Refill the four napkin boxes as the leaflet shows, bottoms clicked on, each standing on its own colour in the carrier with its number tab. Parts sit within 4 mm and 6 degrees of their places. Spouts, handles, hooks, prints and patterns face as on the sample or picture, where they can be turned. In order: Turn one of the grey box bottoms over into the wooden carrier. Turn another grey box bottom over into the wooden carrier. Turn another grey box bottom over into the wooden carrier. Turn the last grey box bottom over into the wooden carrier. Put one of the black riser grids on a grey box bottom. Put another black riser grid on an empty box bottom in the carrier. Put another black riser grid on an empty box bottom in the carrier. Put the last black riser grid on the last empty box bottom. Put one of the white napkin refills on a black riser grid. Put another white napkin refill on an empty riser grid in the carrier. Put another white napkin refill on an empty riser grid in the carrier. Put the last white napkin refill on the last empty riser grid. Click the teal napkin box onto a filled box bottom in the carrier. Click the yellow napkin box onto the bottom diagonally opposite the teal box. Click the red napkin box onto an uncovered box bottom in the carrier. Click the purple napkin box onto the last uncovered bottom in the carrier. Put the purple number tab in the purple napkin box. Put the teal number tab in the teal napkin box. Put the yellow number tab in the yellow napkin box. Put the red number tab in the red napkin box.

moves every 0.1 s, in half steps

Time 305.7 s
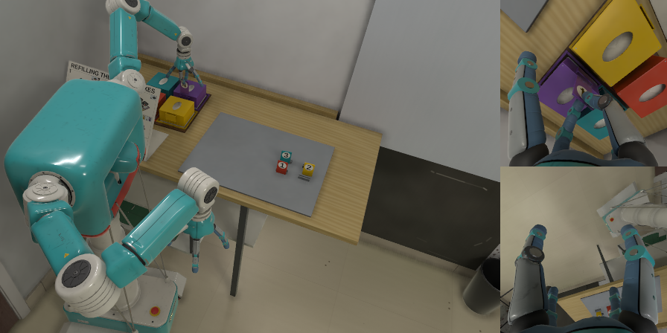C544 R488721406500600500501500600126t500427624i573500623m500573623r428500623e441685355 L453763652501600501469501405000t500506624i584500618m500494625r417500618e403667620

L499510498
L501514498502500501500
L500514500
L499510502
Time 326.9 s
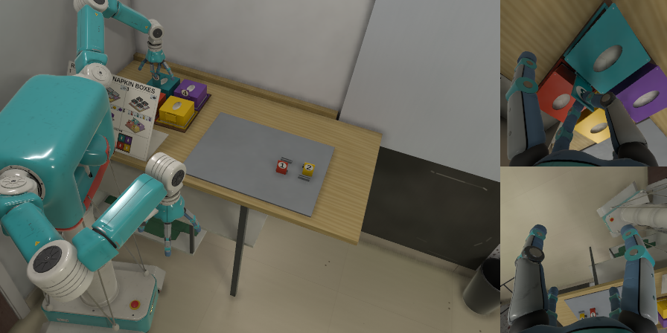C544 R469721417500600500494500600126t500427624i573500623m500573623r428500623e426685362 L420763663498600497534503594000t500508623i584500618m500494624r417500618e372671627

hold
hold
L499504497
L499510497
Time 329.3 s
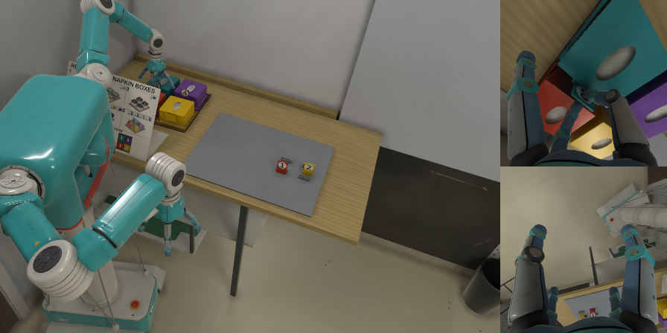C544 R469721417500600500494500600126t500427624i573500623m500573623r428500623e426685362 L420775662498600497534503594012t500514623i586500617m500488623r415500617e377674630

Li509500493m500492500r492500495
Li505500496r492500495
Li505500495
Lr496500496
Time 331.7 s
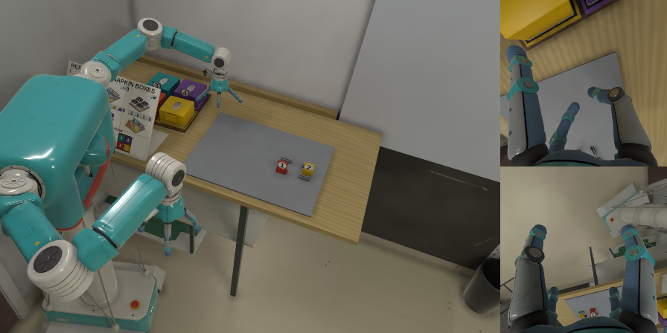C544 R469721417500600500494500600126t500427624i573500623m500573623r428500623e426685362 L495767621499600499493501600022t500518623i592500612m500482623r404500609e423697628

L551498471502492501500
L527496484500496500500i502500498
L508498494
Li502500498
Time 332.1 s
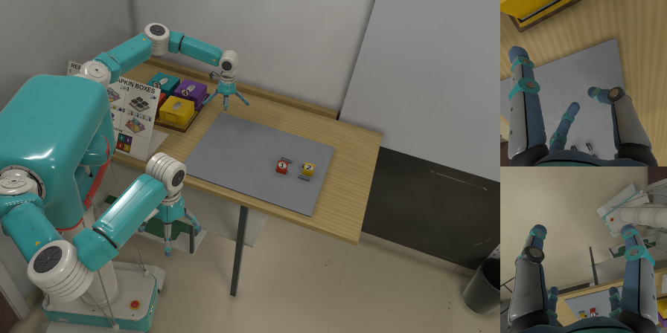C544 R469721417500600500494500600126t500427624i573500623m500573623r428500623e426685362 L500767618499600499490500600022t500518623i591500613m500482623r404500609e430700624

hold
hold
hold
L497496501
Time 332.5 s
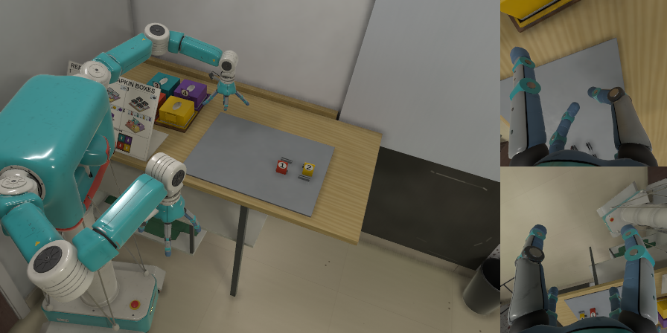C544 R469721417500600500494500600126t500427624i573500623m500573623r428500623e426685362 L500767618499600500491500600022t500518623i590500614m500482623r404500609e430700624

hold
L497496501
hold
hold
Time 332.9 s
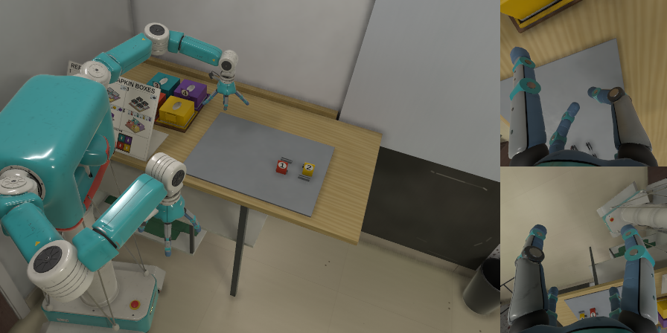C544 R469721417500600500494500600126t500427624i573500623m500573623r428500623e426685362 L500767618499600499491500600022t500518623i590500614m500482623r404500609e430700624

B501500499
B508500492
B520500477
R505500498 B533499459
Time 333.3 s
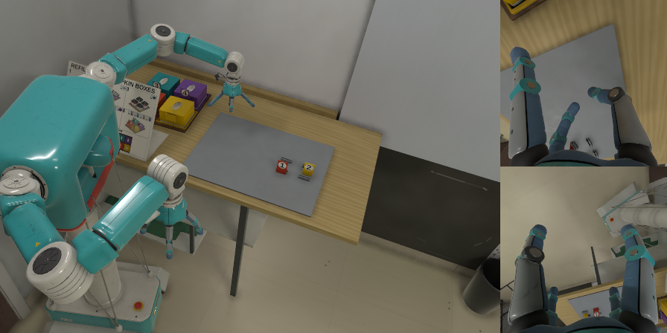C544 R472721413500600500497500600126t500427624i573500623m500573623r428500623e428685361 L510767613500600499494501600022t500518623i590500614m500482623r404500609e437699622

R506502496 L508502494 B544498445
B553497435
L502498499 B558495431
B558493434
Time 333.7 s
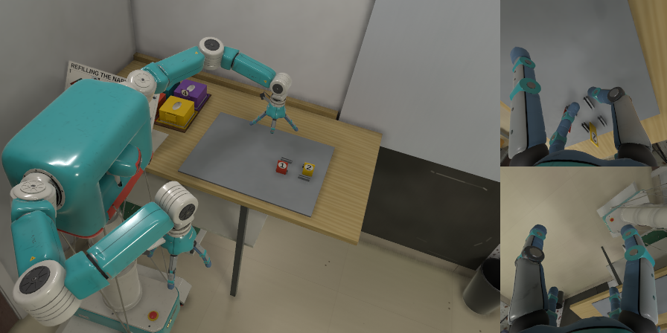C544 R478721391500600500518500598126t500427624i573500623m500573623r428500623e424685350 L558767579499600499515501599022t500518623i590500614m500482623r404500609e483700605

B555492444
R498498498 B548490464
L496496506 B538489484
L494496506 B525488497
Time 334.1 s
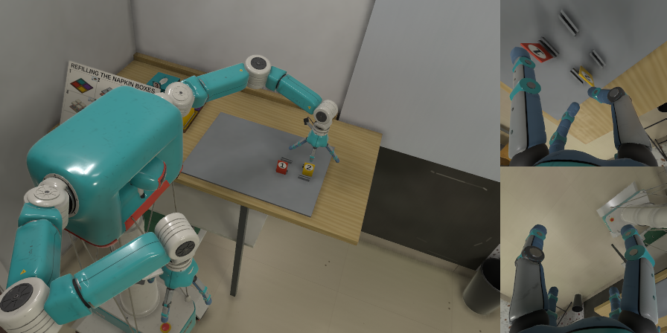C544 R481722373500600501535500594126t500427624i573500623m500573623r428500623e418685342 L591768545499600500532500595022t500518623i590500614m500482623r404500609e525700581

R494494506 L490494507500500498500
R492494507
hold
hold
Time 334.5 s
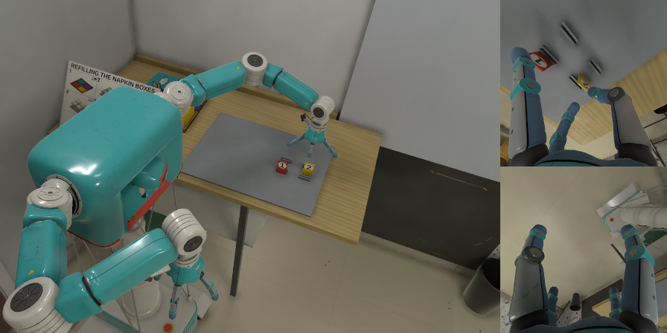C544 R484721376500600500531500595126t500427624i573500623m500573623r428500623e424685340 L587767552500600500528500596022t500518623i590500614m500482623r404500609e524699583

hold
hold
hold
hold
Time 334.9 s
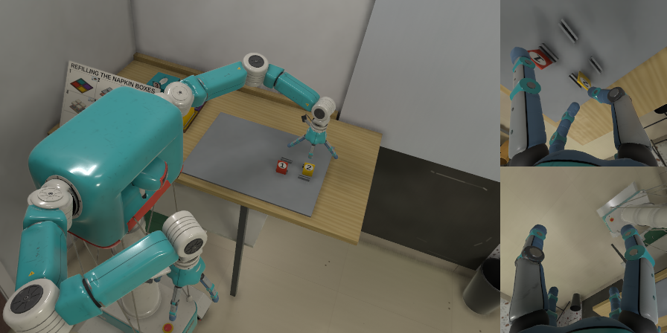C544 R484721375500600500531500595126t500427624i573500623m500573623r428500623e424685340 L587767551500600500528500596022t500518623i590500614m500482623r404500609e524699582

hold
hold
L500508500t500501500m500499500 B500500500
L502520498
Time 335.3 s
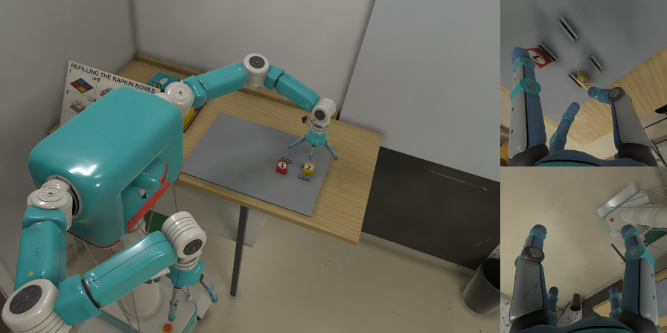C544 R483721375500600500531500595126t500427624i573500623m500573623r428500623e423685341 L588769550500600500529500596023t500518623i590500614m500482623r404500609e525700582

L504538496500498498500
L506550498
L504550498
R498496502 L498540500498500500500
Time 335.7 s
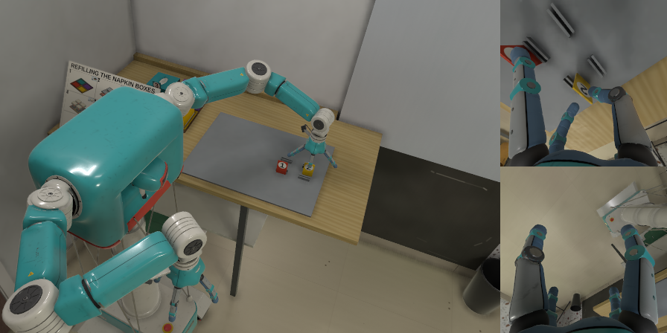C544 R484721375500600500531500595126t500427624i573500623m500573623r428500623e423685341 L589779550500600500528500596024t500519623i590500614m500481623r404500609e526705580

L496524502
L498512502
L498504500
L498500500
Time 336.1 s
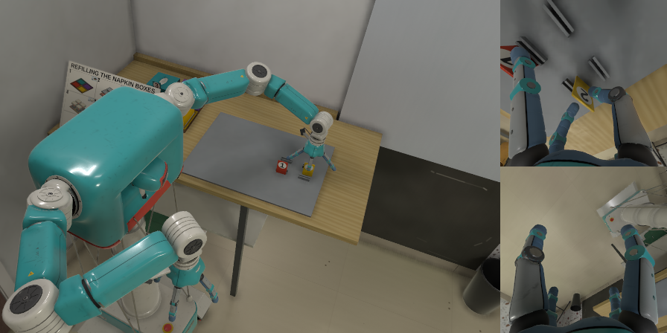C544 R484721375500600500531500595126t500427624i573500623m500573623r428500623e423685341 L589782550500600499528501596024t500519623i590500614m500481623r404500609e527707580

hold
hold
Lt500495500i506500495m500505500
hold
Lt500494500m500506500
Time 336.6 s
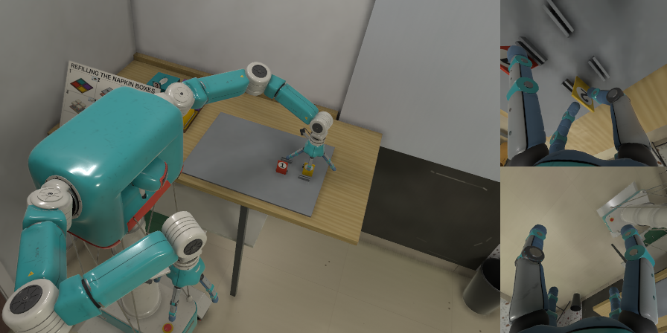C544 R484721375500600500531500595126t500427624i573500623m500573623r428500623e424685341 L589782550500600499528501596018t500515623i593500611m500484624r404500609e527707580

Lt500494500i503500497m500506500
Lt500495500m500506500
Lt500494500m500506500
Lt500494499m500506499
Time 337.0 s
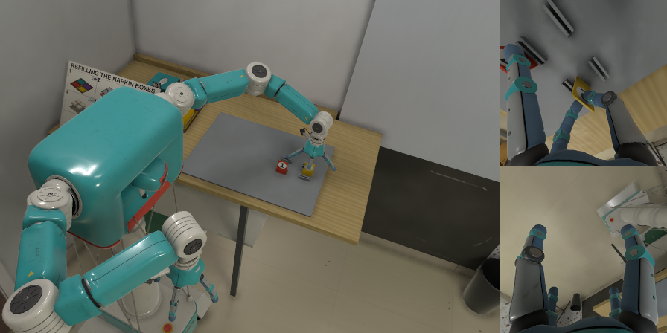C544 R484721375500600500531500595126t500427624i573500623m500573623r428500623e424685341 L589782550500600499528501596005t500509624i594500611m500490624r404500609e527707580

Lt500494499m500507499
L498492500t500498498m500505497
L498480500t500496497i500500499m500508495r504500504
L500460500i498500501r505500504
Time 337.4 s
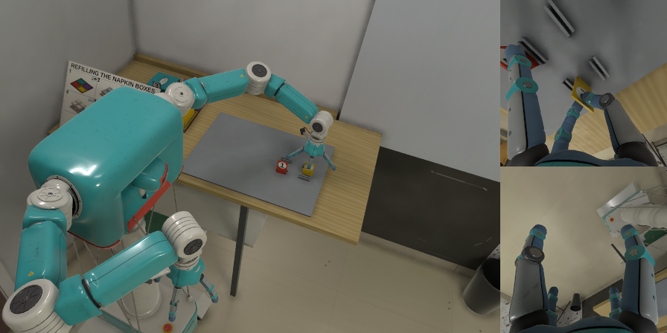C544 R484721375500600500531500595126t500427624i573500623m500573623r428500623e424685341 L589781550500600499528501596000t500507623i593500612m500493623r404500609e526706580

L500434502t500494497i498500502m500508496r505500504
L498412502i499500501r505500504
L494400500500502500500r505500504
L478410505500508500500t500495498r506500504
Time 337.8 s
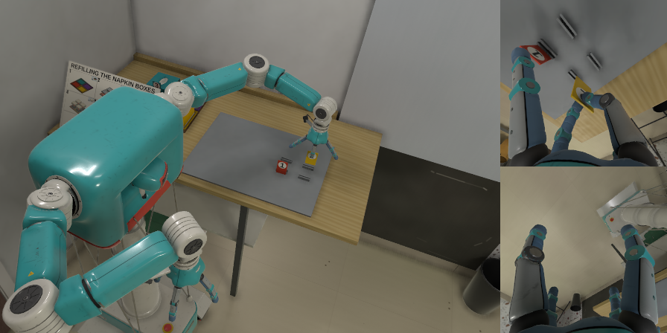C544 R484721375500600500531500595126t500427624i573500623m500573623r428500623e424685341 L589764550500600499528501596000t500506623i590500614m500493623r411500614e525699582

L454432510500516500500i499500500r503500502
L431458517500524500500
L409480522500532500500i499500500r502500501
L397494522500538502500i496500503
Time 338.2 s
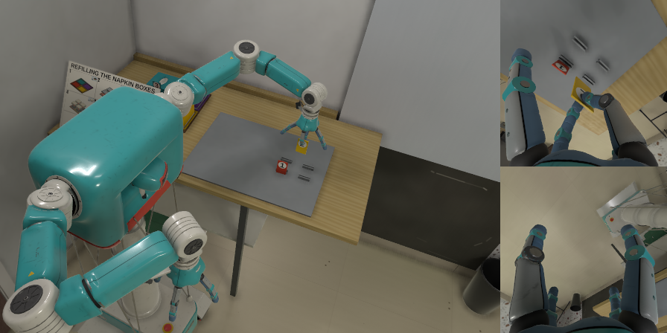C544 R484721375500600500531500595126t500427624i573500623m500573623r428500623e424685341 L575754553501600500545500590000t500506623i588500615m500493623r414500617e514691593

R498498500 L393498522500540502500
R498498500 L395498522500538502500i495500503r502500501
L399498522500536502500i499500501
L415498520500530502500
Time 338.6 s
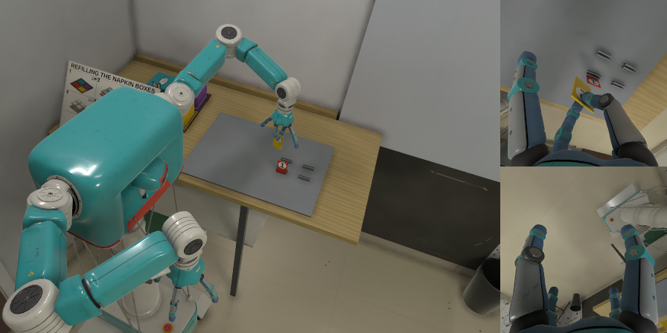C544 R484721375500600500531500595126t500427624i573500623m500573623r428500623e424685340 L552754558500600500569500573000t500506623i584500618m500493623r417500618e497683602

L440498512500522502500i499500500
L466498507500512500500i502500498
L488498502500504500500
Li499500500
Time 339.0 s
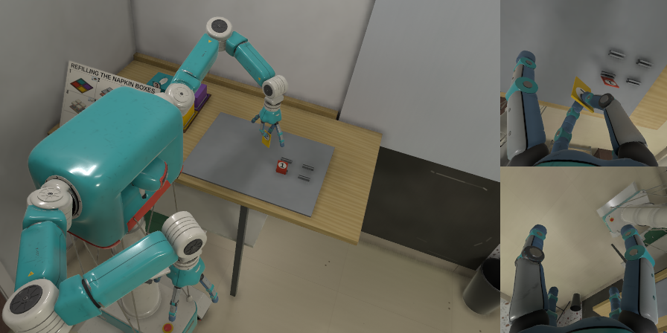C544 R484721375500600500531500595126t500427624i573500623m500573623r428500623e424685340 L543754560500600500576500565000t500506623i586500617m500493623r417500618e490679604

hold
hold
B498500503
L498498502 B493500513
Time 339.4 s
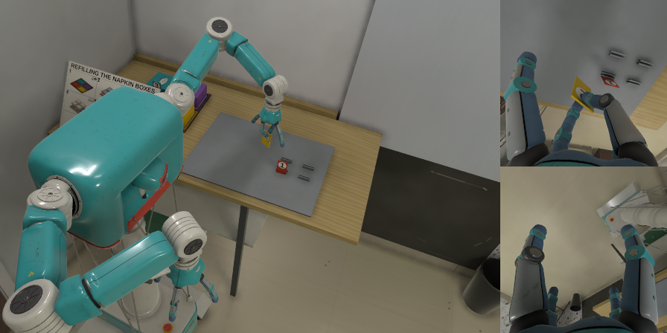C544 R484721375500600500531500595126t500427624i573500623m500573623r428500623e424685341 L543754560500600501576500565000t500506623i583500618m500493623r417500618e490679605

B487500526
B481500537
R496496504 L494496504 B475501548
B470502560
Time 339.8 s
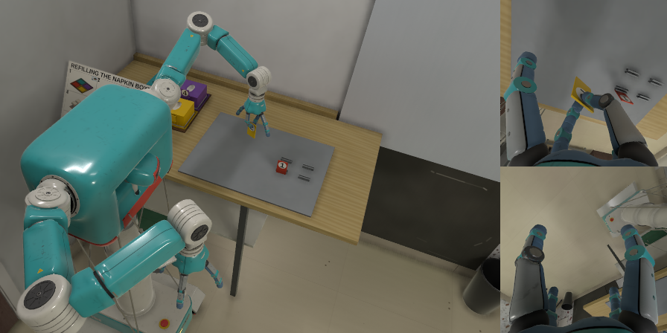C544 R486721384500600500521500598126t500427624i573500623m500573623r428500623e430685344 L525754574500600501569500572000t500506623i583500618m500493623r417500618e469679613

B466503572
R500498500 L498498502 B464504582
R500498502 B463505590
R502498502 B464505597
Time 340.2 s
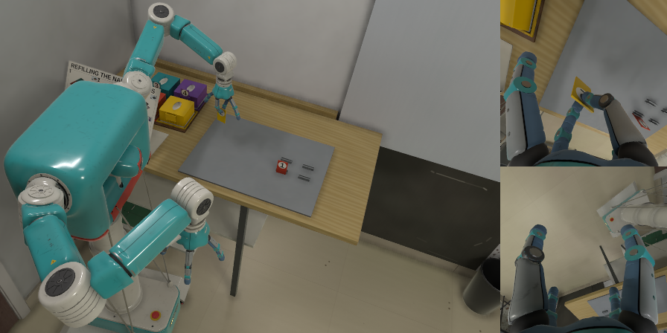C544 R486721401500600500505500600126t500427624i573500623m500573623r428500623e437686351 L493754595500600500556500583000t500506623i583500618m500493623r417500618e431679623

B466506598
B469507592
B474508583
B480510572
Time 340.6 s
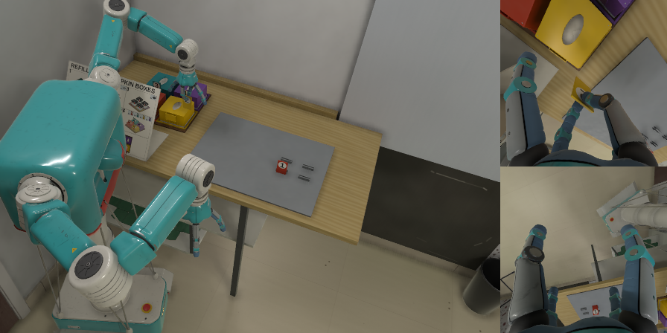C544 R485721419500600500487500599126t500427624i573500623m500573623r428500623e447685361 L457754611500600500540500592000t500506623i583500618m500493623r417500618e391679627

B486510560
R501498498 L503498499 B494511545
hold
R503500499 L504498500
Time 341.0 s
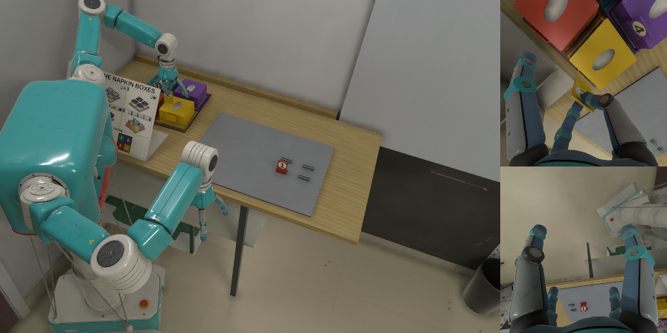C544 R488721429500600500476500597126t500427624i573500623m500573623r428500623e455685368 L440754617500600500530500595000t500506623i583500618m500493623r417500618e372679627

R500500496 L506498497
hold
R494494499
hold
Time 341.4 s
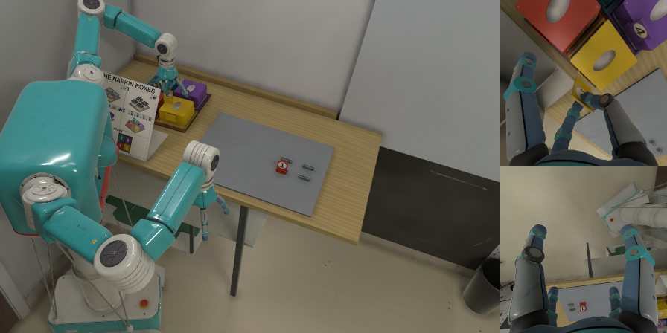C544 R488721429500600500476500597126t500427624i573500623m500573623r428500623e456685368 L440754617500600500530500595000t500506623i583500618m500493623r417500618e372679627

hold
hold
hold
L501500498 B500500500
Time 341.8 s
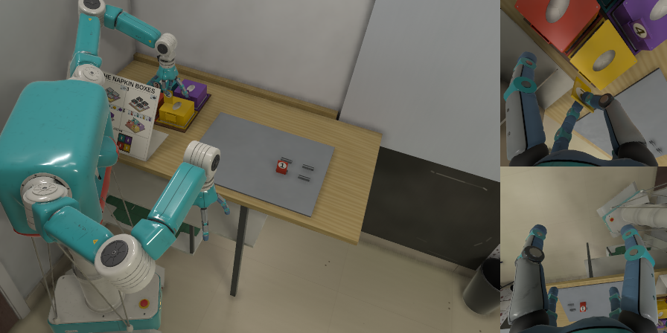C544 R488721429500600500476500597126t500427624i573500623m500573623r428500623e456685368 L440754617500600500530500595000t500506623i583500618m500493623r417500618e372679627

L507504495
L506508494
L507514495
L506526497
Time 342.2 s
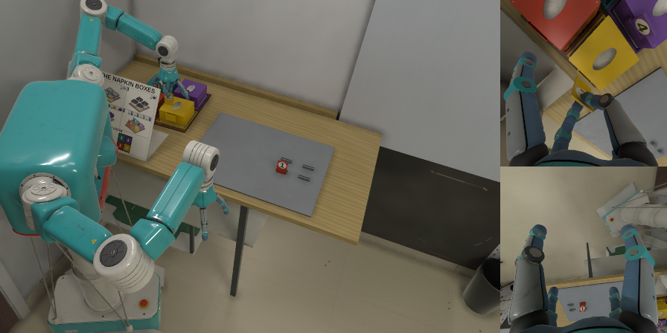C544 R488721429500600500476500597126t500427624i573500623m500573623r428500623e455685368 L441756616499600500530500595000t500506623i583500618m500493623r417500618e374681628

L501536498
L496532500
L497522501
L498510499
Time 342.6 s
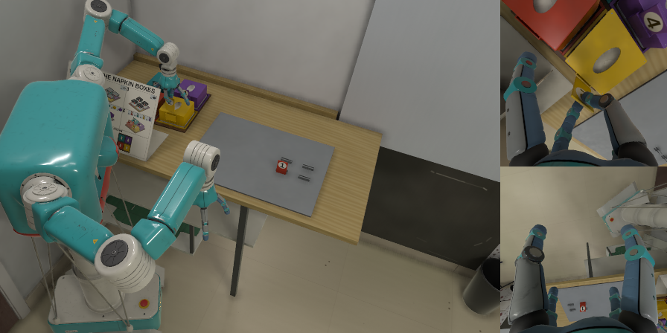C544 R488721429500600500476500597126t500427624i573500623m500573623r428500623e456685368 L442763616499600500530500595000t500506623i583500618m500493623r417500618e376682629

hold
L498498499
hold
hold
hold
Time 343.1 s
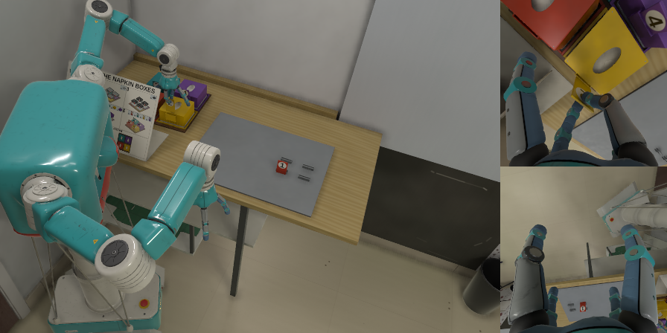C544 R488721429500600500476500597126t500427624i573500623m500573623r428500623e456685368 L442764616500600500530500595000t500506623i583500618m500493623r417500618e377683629

L500496500
hold
L501498498t500494497m500507497
hold
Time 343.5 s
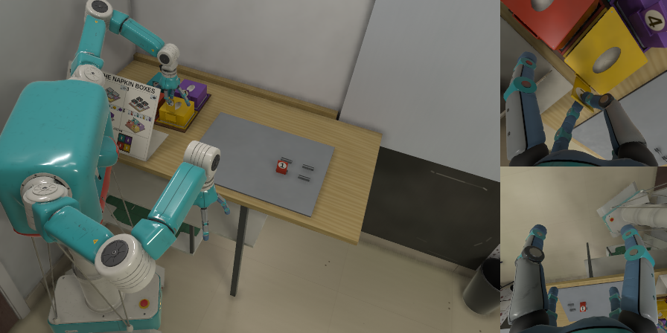C544 R488721429500600500476500597126t500427624i573500623m500573623r428500623e456685368 L442764616499600500530500595000t500506623i583500618m500493624r417500618e377683629

hold
hold
L497504501
L498510499498498499500
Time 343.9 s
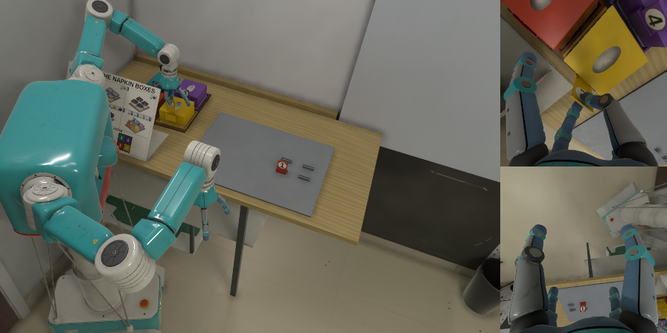C544 R488721429500600500476500597126t500427624i573500623m500573623r428500623e456685368 L442764616500600500530500595000t500506623i583500618m500492624r417500618e377683629

L498512499
L499512502
L499510502
L499508502
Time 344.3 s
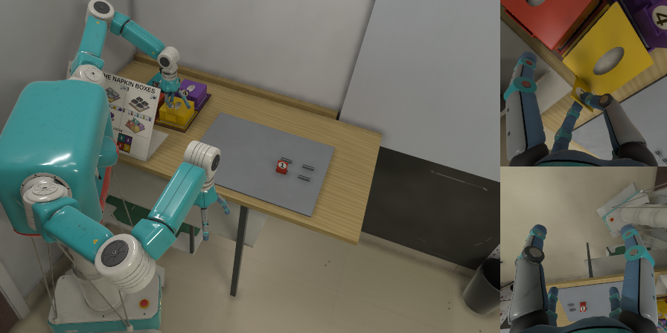C544 R488721429500600500476500597126t500427624i573500623m500573623r428500623e456685368 L442767616500600500529500596000t500506623i583500618m500492624r417500618e378684629

L499510502
L498514499
L498520499
L498524499
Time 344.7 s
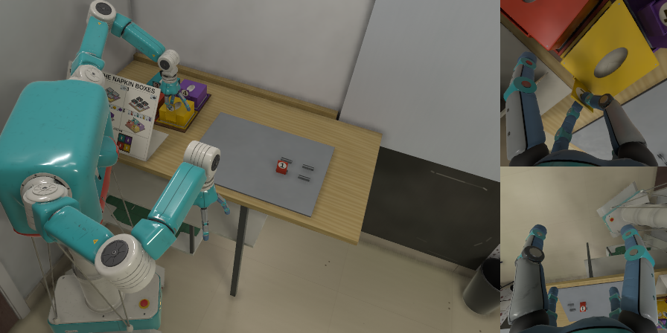C544 R488721429500600500476500597126t500427624i573500623m500573623r428500623e456685368 L442771616500600499529501596000t500506623i583500618m500492624r417500618e379685630

L498520499
L498514499
L500506500
L500500500t500495497m500508495
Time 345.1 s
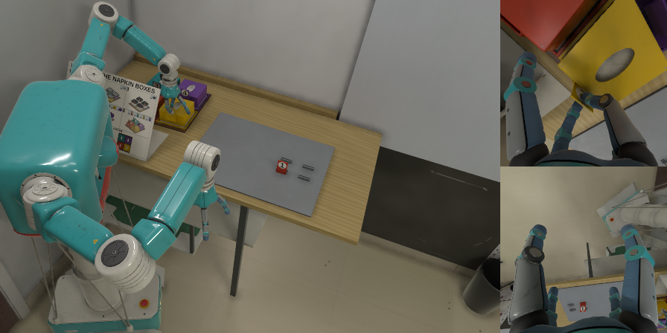C544 R488721429500600500476500597126t500427624i573500623m500573623r428500623e456685368 L442775616500600500529501596000t500506623i583500618m500492624r417500618e381687630

hold
hold
Lt500497498m500504498
Lt500500501m500500501
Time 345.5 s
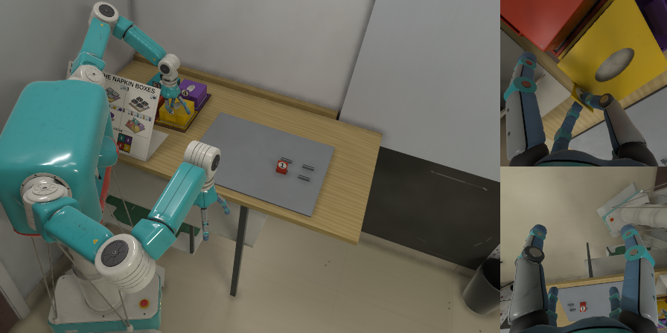C544 R488721429500600500476500597126t500427624i573500623m500573623r428500623e456685368 L442775616500600500529500596000t500506623i583500618m500492624r417500618e381687630

Lt500502500m500499500
Lt500503500m500497500
Lt500504499m500496499
Lt500507500i504500498m500493500r496500498
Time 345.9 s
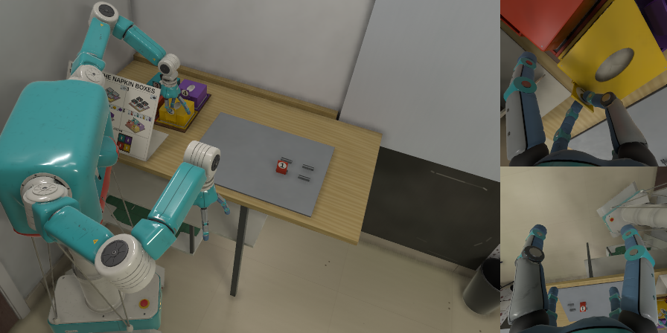C544 R488721429500600500476500597126t500427624i573500623m500573623r428500623e456685368 L442775616500600500529500596006t500509623i583500618m500490624r417500618e381687630

Lt500509500i508500495m500492500r492500494
Li510500493m500494500r490500493
Li508500494r491500493
Li506500495
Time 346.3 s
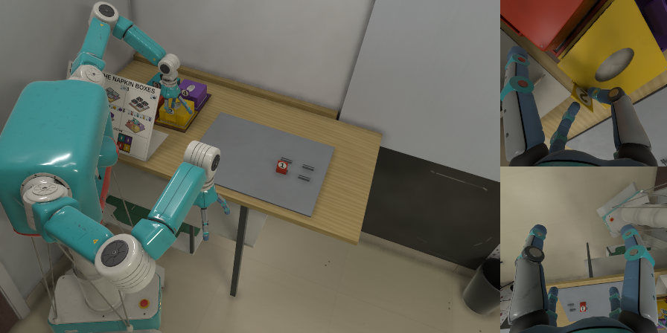C544 R488721429500600500476500597126t500427624i573500623m500573623r428500623e456685368 L442775616500600500529500596021t500517623i592500612m500483623r408500612e381687630

Lr496500497
hold
L498492499
L498482499i501500499
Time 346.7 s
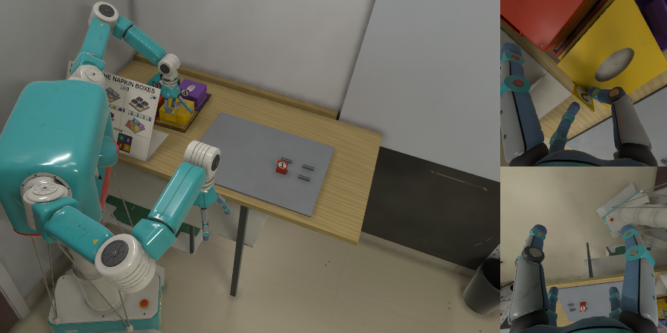C544 R488721429500600500476500597126t500427624i573500623m500573623r428500623e456685368 L442775616500600500529500596022t500518623i595500609m500482624r404500608e380686630

L507472500
L520464498500496500500
L542466494500492500500
L568476493500488500500
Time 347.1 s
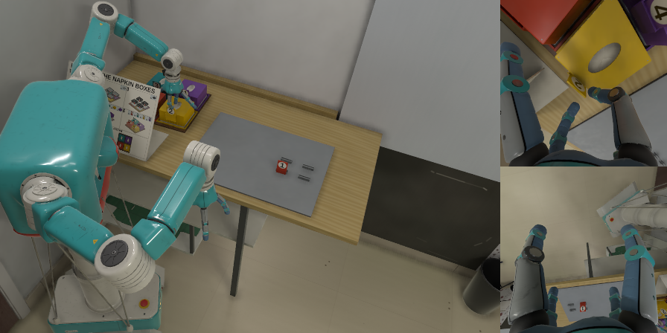C544 R488721429500600500476500597126t500427624i573500623m500573623r428500623e456685368 L447768615500600500526500597022t500518623i596500608m500482624r404500609e382687630

L583488492500484500500
L591496490500484500500
L592498488500484500500e586536492
L595498488502482501500e588528484
